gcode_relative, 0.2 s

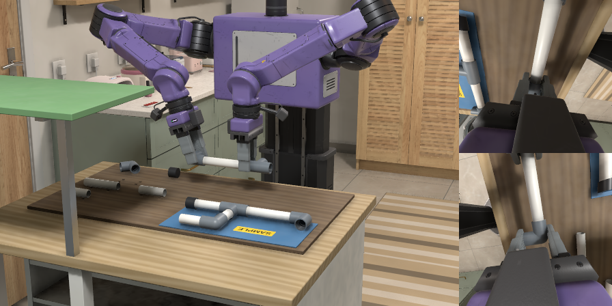R 428 -44 87, -3 32 -95, 100 8 -1, 46. L 426 101 83, 0 1 -100, -100 -8 0, 27. Base. Camera 1968 907 595, -84 -47 -27, -48 88 -1

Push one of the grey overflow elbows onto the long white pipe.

T1 G91 G1 X-0.3 Y6.2 Z0.2 A0.2 B-0.2 C0.1 S36.3
T2 G91 G1 X-0.2 Y-1.9 Z0.5 A0.0 B0.0 C0.0 S0.0
